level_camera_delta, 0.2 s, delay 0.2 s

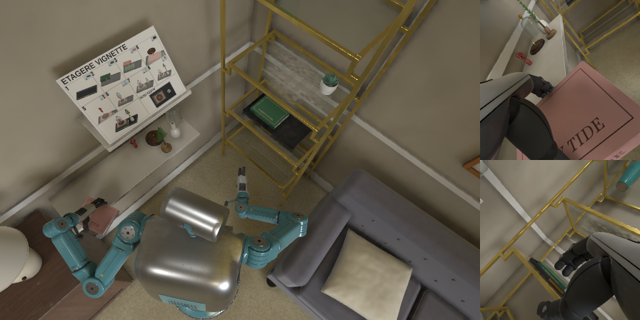R 80 1382 591, 4 68 73, 4 -73 68, 53, tips 15 13 124, 21 80 125, 4 81 125. L -621 1312 334, 1 100 4, -39 4 -92, 96, tips 17 25 116, 21 -117 117, 4 -116 120. Base. Camera 2169, 5 89 44, 100 -5 0

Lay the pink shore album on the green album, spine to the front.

R500500500500500500501t500500500i500500500m500500500 L533495482500490499500t496482506i499536508m501521503
